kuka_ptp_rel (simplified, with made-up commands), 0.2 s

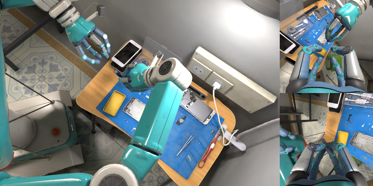R joints 111 44 -73 70 134 -89 139, 540 -51 180, -48 46 -75, -10 -87 -48, 4, tips 0 -8 122, 8 0 122, 0 9 123, -11 0 123. L joints 86 37 -29 130 -119 95 37, 484 19 242, 43 -57 -70, 42 -56 71, 34, tips 0 24 123, 23 0 123, 0 -23 123, -23 0 123. Torso joints 43. Base. Camera 474 -329 785, 15 33 -93, 95 -30 5

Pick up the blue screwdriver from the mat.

R: PTP_REL {A1 -1.69, A2 2.68, A3 0.81, A4 6.04, A5 0.59, A6 6.80, A7 6.67}
R: GRIP(0.0)
R: SET_index({index_x 1.0, index_y 0.0, index_z 1.0})
R: SET_ring({ring_x 1.0, ring_y 1.0, ring_z 0.0})
L: GRIP(33.9)
